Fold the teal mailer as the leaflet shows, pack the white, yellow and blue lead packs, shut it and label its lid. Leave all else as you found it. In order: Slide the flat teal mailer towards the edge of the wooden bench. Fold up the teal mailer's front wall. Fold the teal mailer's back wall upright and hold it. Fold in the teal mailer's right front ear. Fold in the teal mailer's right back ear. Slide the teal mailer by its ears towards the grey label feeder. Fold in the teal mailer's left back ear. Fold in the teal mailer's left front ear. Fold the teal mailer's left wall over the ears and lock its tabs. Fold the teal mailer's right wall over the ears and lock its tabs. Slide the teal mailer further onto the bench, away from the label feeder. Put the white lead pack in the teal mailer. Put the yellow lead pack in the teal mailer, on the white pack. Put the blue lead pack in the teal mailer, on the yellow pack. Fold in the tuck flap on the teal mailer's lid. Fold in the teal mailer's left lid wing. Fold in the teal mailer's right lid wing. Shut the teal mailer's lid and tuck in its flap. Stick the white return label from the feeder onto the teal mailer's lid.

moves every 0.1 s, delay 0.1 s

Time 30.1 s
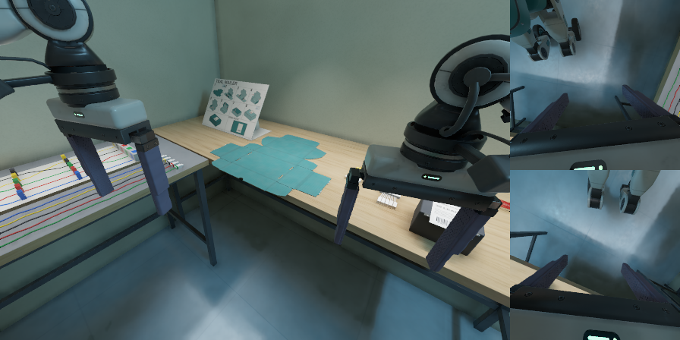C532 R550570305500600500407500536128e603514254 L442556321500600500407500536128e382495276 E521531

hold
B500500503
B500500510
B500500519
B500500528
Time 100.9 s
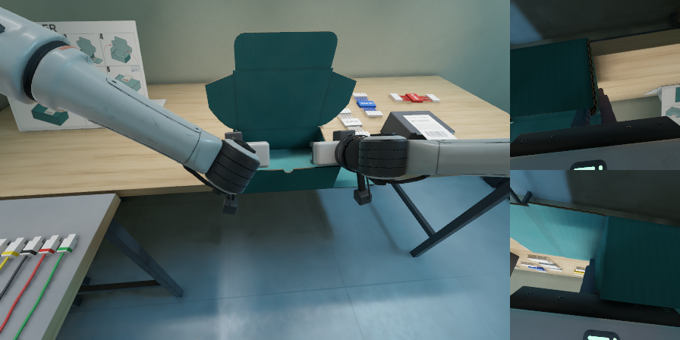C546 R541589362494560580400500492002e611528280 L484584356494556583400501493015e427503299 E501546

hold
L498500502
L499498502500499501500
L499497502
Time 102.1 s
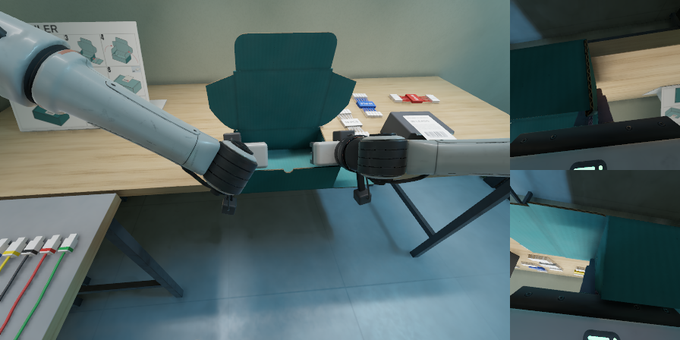C546 R541589363494560580400500493002e611528281 L484584357494555583400501493010e427503300 E501546

L500525502499499501507
L500526502500499501500
R502508499498500500527 L500527502
R501500499501499500500 L500524503504499501500
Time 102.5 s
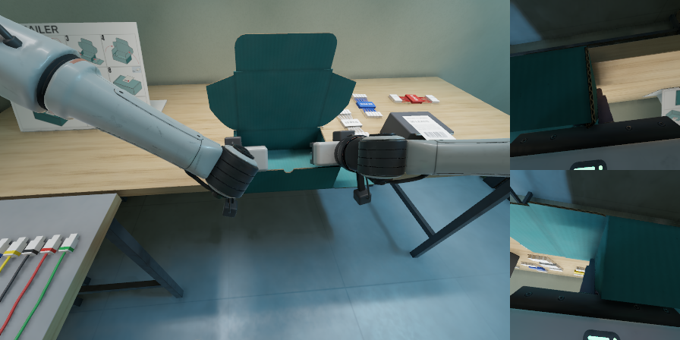C546 R541589363494560580400500493013e611528281 L484587357494557582400501492010e427505301 E501546

R499491501505498501500 L500521504
R499490503505499501500
hold
R500501502
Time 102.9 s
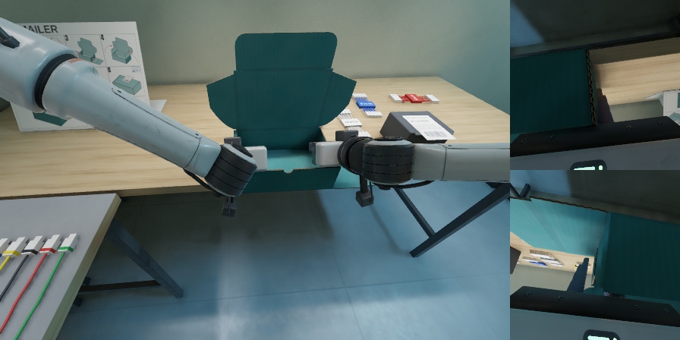C546 R541586362493556583400500492030e613528279 L484588357495558581400501493010e427505301 E501546

L499519503
L499516502503498502500
L499513501500498502500
L499510500498498501500
L500507499497498501500
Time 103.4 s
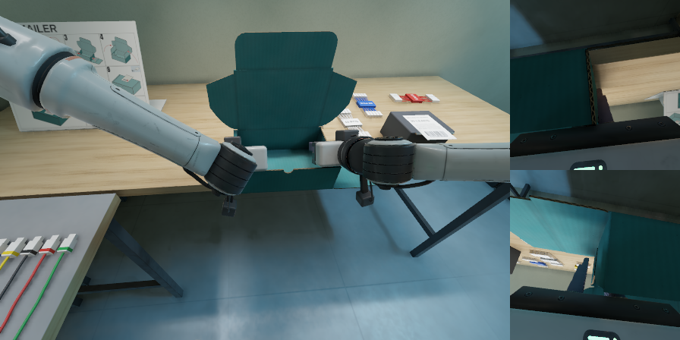C546 R541586362493556583400500492030e613528279 L484588357495559580400501493010e426505300 E501546

L500505499498499500500e504498500
hold
hold
hold
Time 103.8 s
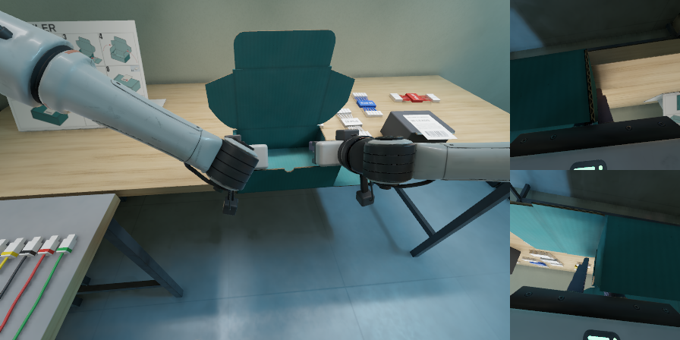C546 R541586362493556583400500492030e612528278 L484588356493561579400500491010e427504299 E501546

hold
hold
hold
R500502500
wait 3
R501477498 L500504500499500500490
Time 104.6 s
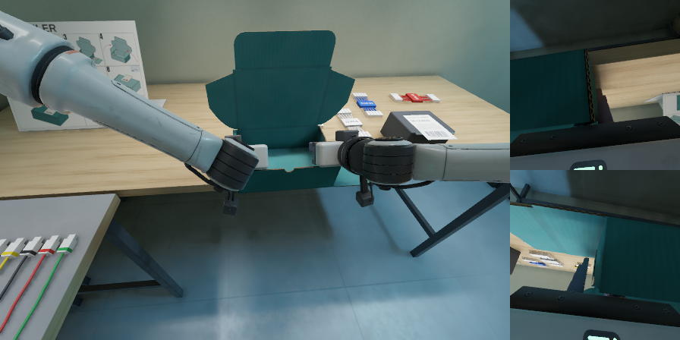C546 R541587362493556583400500492030e612528278 L484588356493561579400500491010e427504299 E501546

R503456495500500500526
R507457493498500503500 L500504499
R510471493496500508500
R514485493495500512500 L501504498500501501500
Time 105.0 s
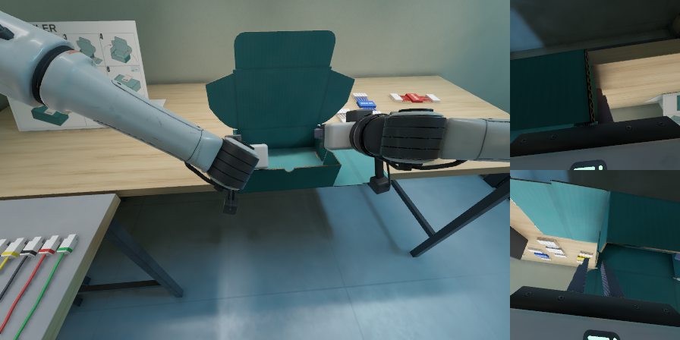C546 R543573360492557582400498492030e616522274 L484589356493562578400500491010e427504299 E501546

R517496493494500515500 L501504496
R518501493493500517500
R518501493493499517500 L501504497500501500500
R518500493493499516500
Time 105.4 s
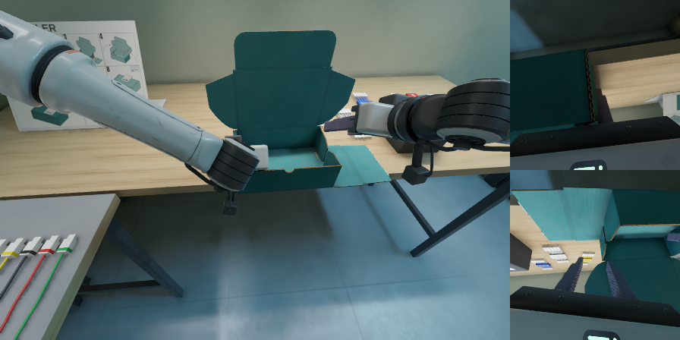C546 R549569356479561577403476493056e624524261 L484588356493561579400500492009e427504299 E501546

R518500493493500516500
R517500492493500517500
R518500492492500517500
R517499493492500517500
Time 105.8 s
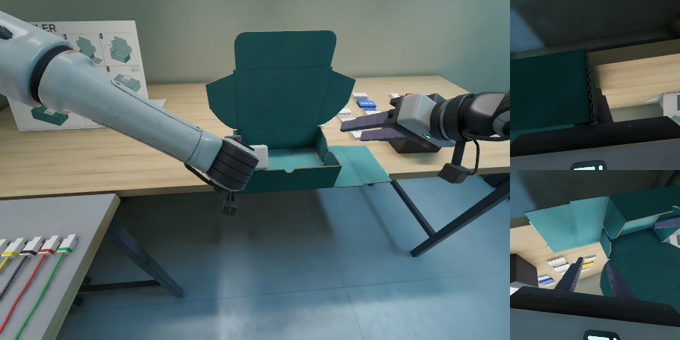C546 R557569353463561570413451496056e630528248 L484588356494562578400500492009e427504299 E501546

R515500493493500517500
R514502492492500516500
R514502492491501515500
R513503492489503512500
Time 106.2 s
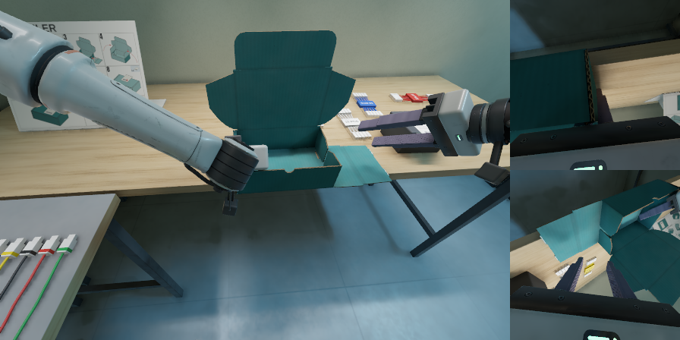C546 R565569350448557564428431503056e632531239 L484588356494562579400500492009e427504299 E501546

R512505492486505509500
R511507492485506507500
R511508492485507507500
R510509491484507507500
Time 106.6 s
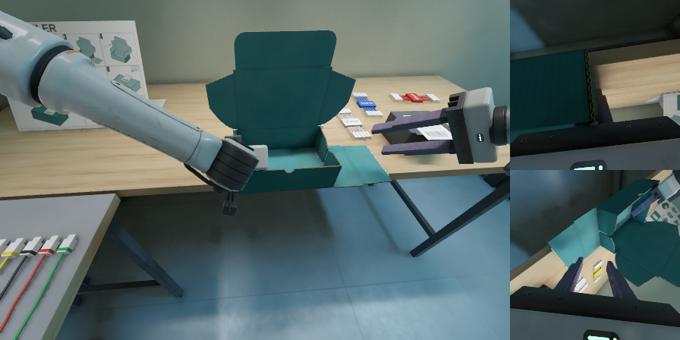C546 R570570346443560556440423522056e633532237 L484588356494562579400500492009e427504299 E501546

R509509491484506507500
R509508492484506507500
R509508492485506507500
R508508491485506507500
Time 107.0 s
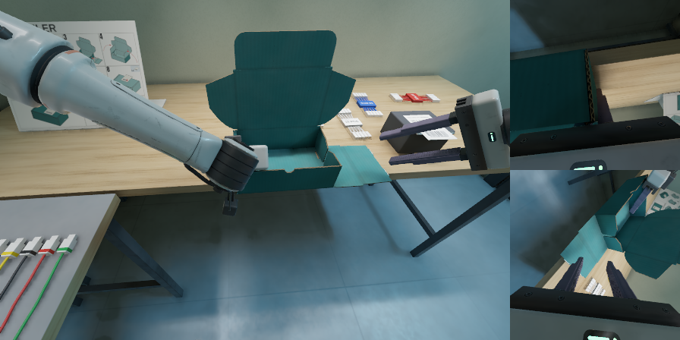C546 R575574342441566547452425546056e633532238 L484588356494562579400500492009e427504299 E501546

R508508491484506507500
R509508492484506507500
R509508492485507507500
R509508491485507507500e499496503 Le501503501
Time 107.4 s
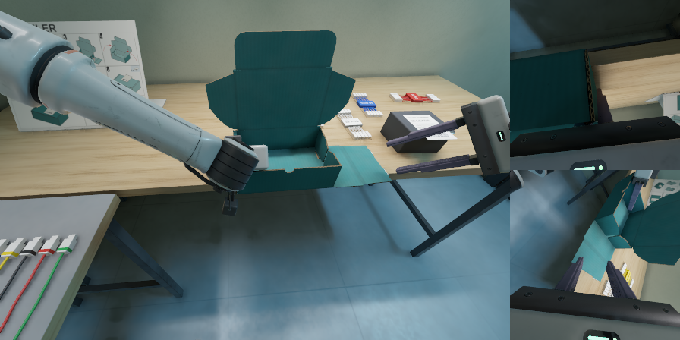C546 R578577338437569536466434567056e632532239 L484588356494562579400500492009e427504299 E501546

R509508491485506507500
R508507492485506507500
R508508491484506507500
R509507492484507507500
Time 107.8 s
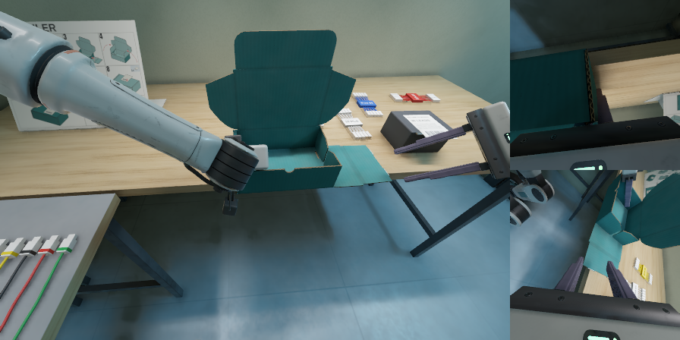C546 R582581334433569527480448583056e632531241 L484588356494562578400500492009e427504299 E501546

R509507492485507507500
R508507492485506507500
R508506492485506507500
R508507492485506507500
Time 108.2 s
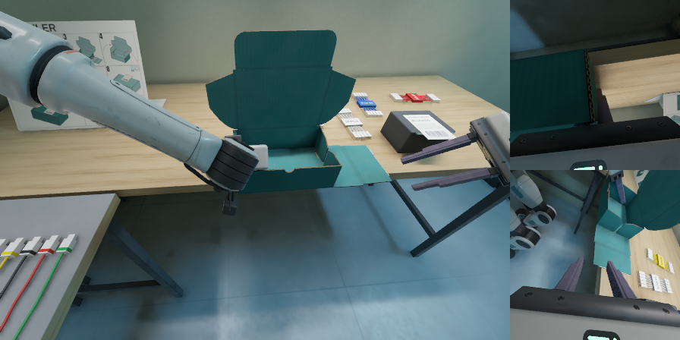C546 R586583330427566518494468595056e631531244 L484588356494562579400500492009e427504299 E501546

R508509492485506507500
R505519495489504505500
R500529497495502502500
R491530498
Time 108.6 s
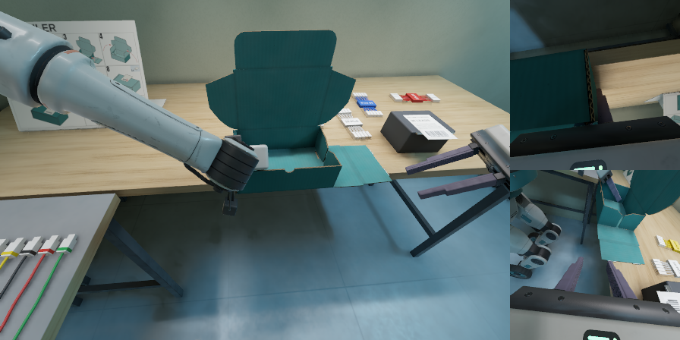C546 R589589327422562511504488599056e631532247 L484588356494562578400500492009e427504299 E501546

R483523499501499500500
R476511499503498499500
R472500499505498499500
R477486501510497499500
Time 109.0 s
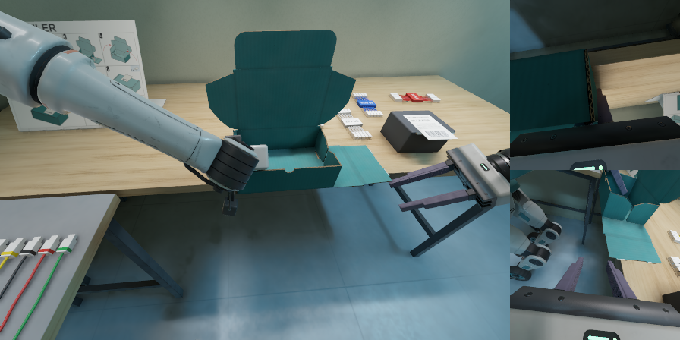C546 R582598326422562510503488599056e630535248 L484588355494562579400500492009e427504299 E501546

R483478502514495499500
R491484502510496499500
hold
R500499501
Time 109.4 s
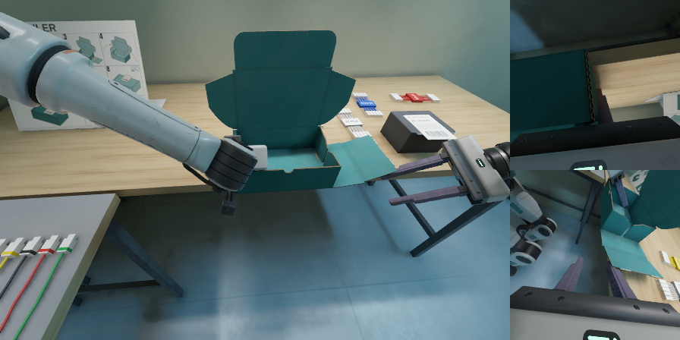C546 R575592327422561516498473596056e632534243 L484588356494562579400500493009e426504299 E501546

R500499501500500500500
hold
R499499500501500500500
R496491502507498498500
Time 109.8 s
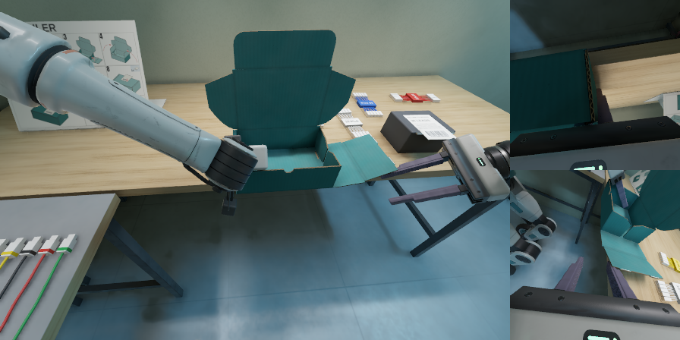C546 R575592327422561516498472596056e632534243 L484588356494562579400500492009e426504299 E501546

R492482505514495496500
R491481506516494495500
R492486506516494493500
R493487506515494492500
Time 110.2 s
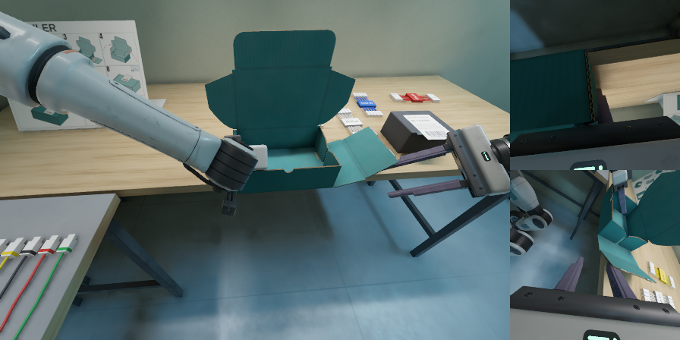C546 R572586329424562522491457590056e632533240 L484588356494561579400500492009e426504299 E501546

R493487507515494493500
R493488508516494493500
R493488507516495492500
R493489507514494491500
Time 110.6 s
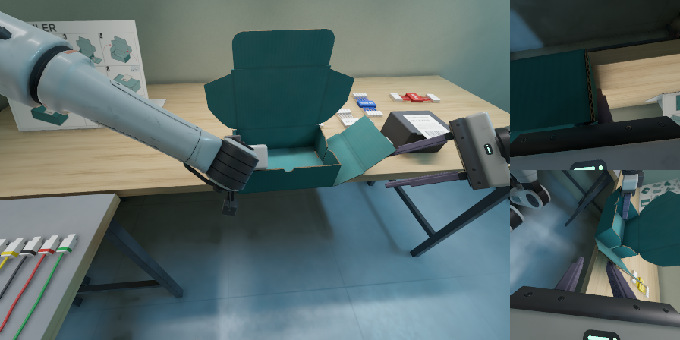C546 R569580332430564530477439576055e633533238 L484588356493562578400500491009e427504299 E501546

R493491507513493490500
R492492508513493490500e499494504
R492492508513493490500
R493493508512493489500
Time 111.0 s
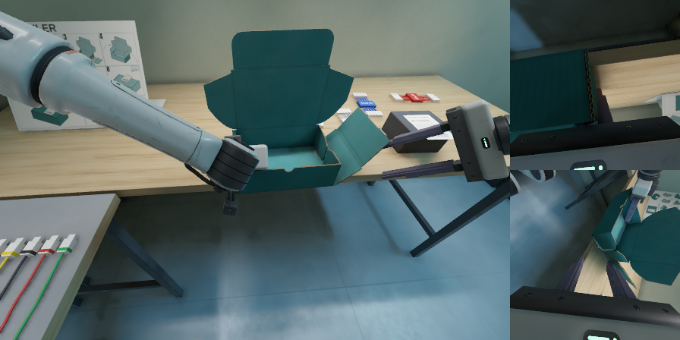C546 R566576335436567538460429558055e633532238 L484589356493562578400500491009e427504299 E501546

R493493508512493489500
R492492508513493489500
R492492508513493489500
R492492508512493489500
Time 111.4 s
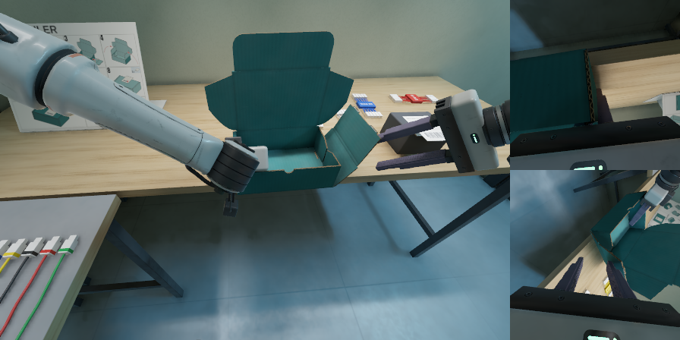C546 R563573338443570544442428539055e632531240 L484589356493562579400500491009e427504299 E501546

R491492509512494489500
R491493510511494488500
R490493510510494487500e496491512
R490493510510495486500e495488513
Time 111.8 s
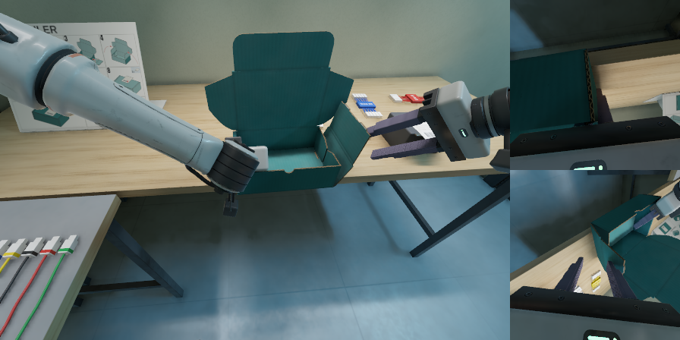C546 R559570342451570551427435520055e631529244 L484589356493562579400500491009e427504300 E501546

R489493510510495486500
R489494510510494486500
R489494510510494486500
R487495511509496486500
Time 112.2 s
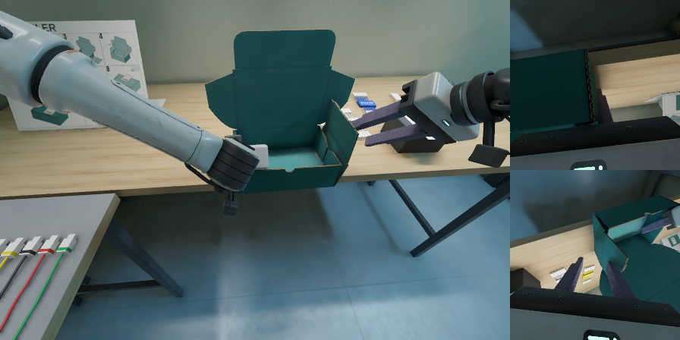C546 R555565346462571558413450504055e629524250 L484588356493562578400500491009e427504299 E501546

R483497512509497485500
R481498513509498484500
R480499514509499484500
R479505514509500485500
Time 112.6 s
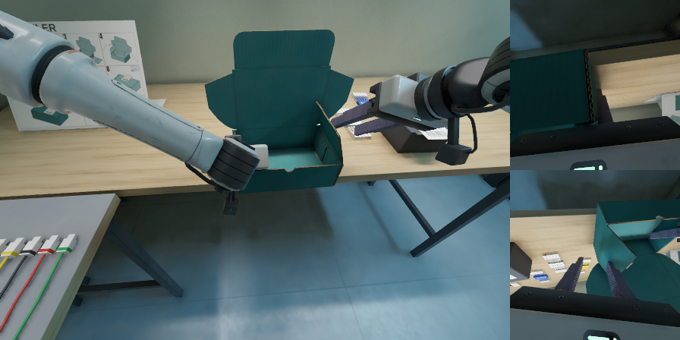C546 R548564351475570566404472493055e624519260 L483588356492562578400500490009e427504299 E501546

R480511514509501485500
R483516513509502487500
R487521512509502491500e478501526
R492525510508501495500
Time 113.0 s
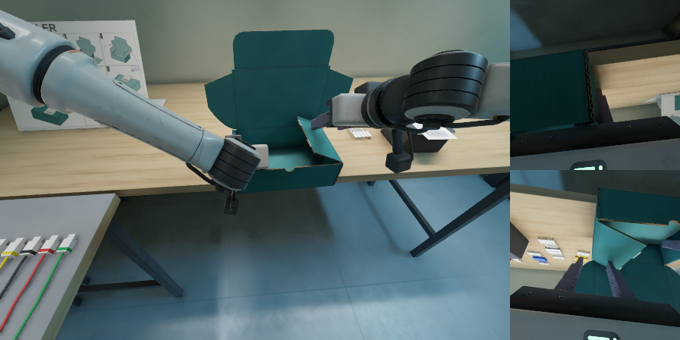C546 R539567357491564576400495492055e613515274 L484588356492562578400500490009e427504299 E501546

R497527508506500499500
R500528506504500500500
R503525505503500500484
R505520503
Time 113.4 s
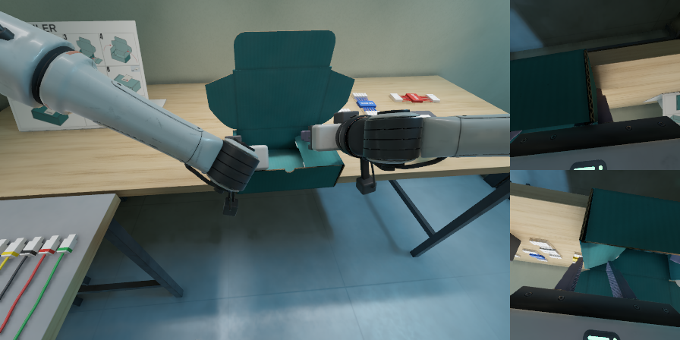C546 R537577361493557582400500492056e609520280 L484589356493562578400500491009e427504299 E501546

R507514501499501500468
R507509500
R509505501
R508502501
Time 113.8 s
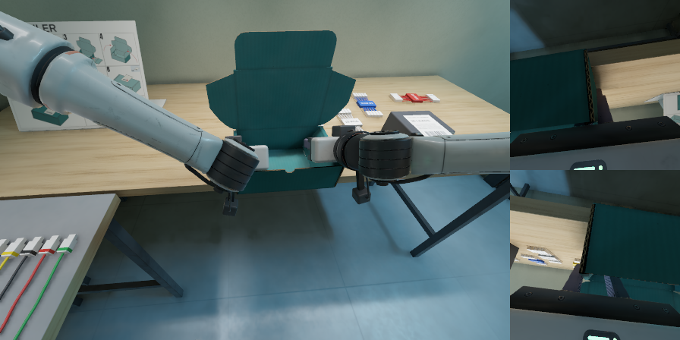C546 R539583361494556583400500492029e610524280 L484588355494561579400500492009e427504299 E501546

R508501501
hold
R506501502500501499500
hold
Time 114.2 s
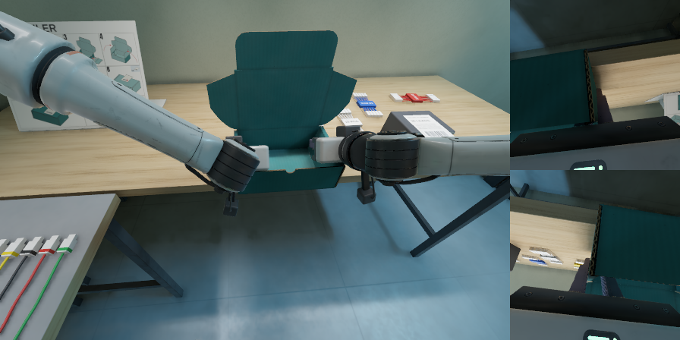C546 R540583361492556583400499491025e612524278 L485588355494562579400500492009e427504299 E501546

R506501502500501499475
hold
hold
hold
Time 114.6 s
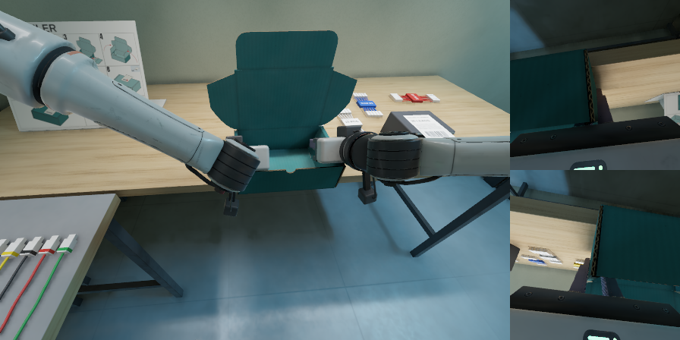C546 R540583361491556583400499490024e613525278 L485588355494562579400500492009e427504299 E501546

hold
R503500501
R502499501
hold
